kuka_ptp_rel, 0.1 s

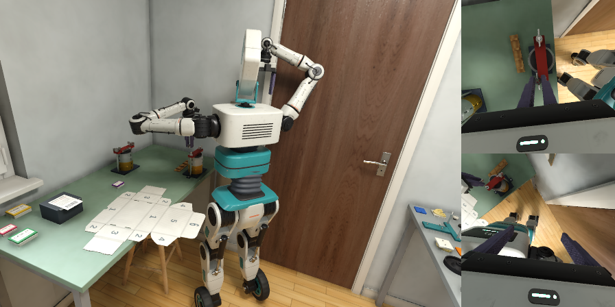R joints 1 145 55 99 -19 111 -126, 219 -189 1344, 0 0 -100, 0 -100 0, 128. L joints 78 53 -67 130 89 -98 28, 362 176 1004, 9 -10 -99, -73 -68 0, 17. Torso joints 392. Base. Camera -1029 686 1566, 80 -46 -38, -46 -88 9

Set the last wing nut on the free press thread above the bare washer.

R: PTP_REL {A1 0.20, A2 -0.03, A3 0.07, A4 0.10, A5 0.13, A6 0.04, A7 0.13}
L: PTP_REL {A1 0.01, A2 0.04, A3 0.03, A4 0.20, A5 -0.01, A6 0.02, A7 0.15}
L: GRIP(9.5)
SET_base({forward 0.6, left 0.0, turn_left -0.08})
